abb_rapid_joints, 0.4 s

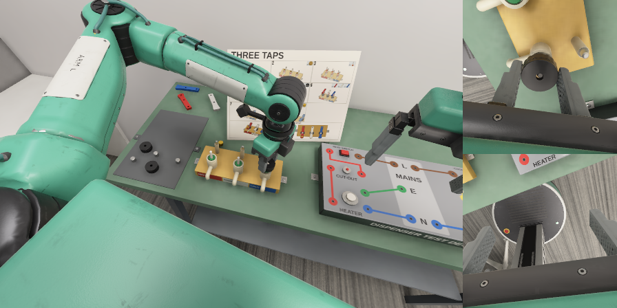R joints 114 45 -84 127 -63 97 -95, 395 -156 288, 0 0 -100, 0 -100 0, 110. L joints 101 30 -103 121 94 -79 160, 450 74 101, 0 1 -100, 95 -32 -1, 41. Torso joints 613. Base. Head 25 52. Camera 123 32 543, 55 26 -79, 43 -90 0
T_ROB_R: MoveAbsJ [113.9,44.9,-84.2,127.3,-62.7,97.3,-95.0], vmax, fine, tool0;
T_ROB_R: g_MoveTo 110.0;
T_ROB_L: MoveAbsJ [100.6,30.4,-102.9,120.8,94.2,-79.4,160.3], vmax, fine, tool0;
T_ROB_L: g_MoveTo 40.6;
Set_torso [613.4];
Set_base [0.0,0.0,0.0];
Set_head [25.2,52.0];

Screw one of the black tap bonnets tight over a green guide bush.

T_ROB_R: MoveAbsJ [113.8,44.9,-84.2,127.3,-62.8,97.2,-95.0], vmax, fine, tool0;
T_ROB_L: MoveAbsJ [100.3,30.0,-104.3,120.5,93.1,-78.1,160.4], vmax, fine, tool0;
T_ROB_L: g_MoveTo 30.8;
Set_base [0.1,0.0,0.0];
